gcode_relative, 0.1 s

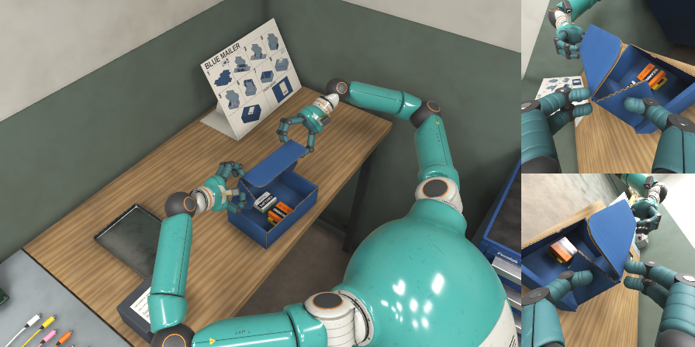R 507 -91 196, 1 91 -43, 52 36 78, 39, tips 0 -29 130, 12 28 131, -12 28 131. L 500 99 193, 8 -90 -42, -56 31 -77, 41, tips 0 29 129, 12 -29 130, -12 -28 130. Base. Camera -96 635 1053, 49 -50 -72, -72 -70 0

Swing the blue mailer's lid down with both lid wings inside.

T1 G91 G1 X-8.8 Y-0.7 Z-5.2 A0.5 B-3.1 C1.6 S40.0
T2 G91 G1 X-9.1 Y0.2 Z-5.9 A-0.8 B-3.3 C-1.3 S40.6
